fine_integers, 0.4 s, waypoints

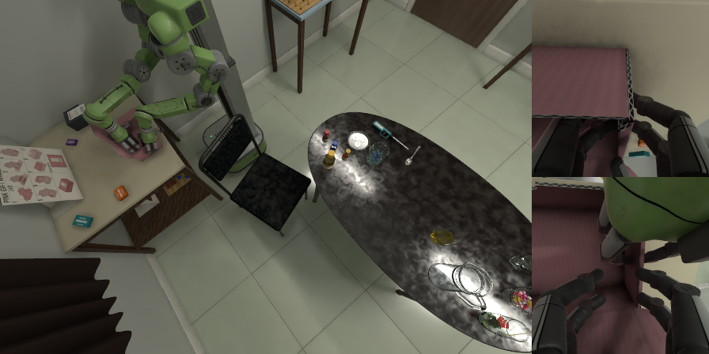R 534 97 89, 0 21 -98, -3 98 21, 38, tips 18 -28 147, 18 26 146, -18 29 147, -18 -28 147. L 492 126 37, 50 0 -87, -1 100 0, 7, tips 18 14 145, 18 -9 144, -18 -8 142, -18 12 145. Base. Camera 209 1085 1092, -12 -34 -93, -79 60 -13
53438,9706,8865,398,-31241,-3258,3810,1840,-2785,14697,1842,2625,14626,-1842,2879,14681,-1842,-2758,14688,49216,12574,3728,-174,26166,-1,698,1844,1361,14480,1842,-937,14433,-1842,-826,14249,-1842,1245,14467,0,0,0

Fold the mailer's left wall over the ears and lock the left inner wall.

53399,9623,7089,384,-31214,-3185,4040,1844,-2773,14695,1842,2794,14735,-1842,2909,14709,-1842,-2750,14693,49237,12513,3724,-153,26139,-31,437,1844,1214,14448,1842,-661,14314,-1842,-3,13892,-1842,396,14169,-11,-4,0
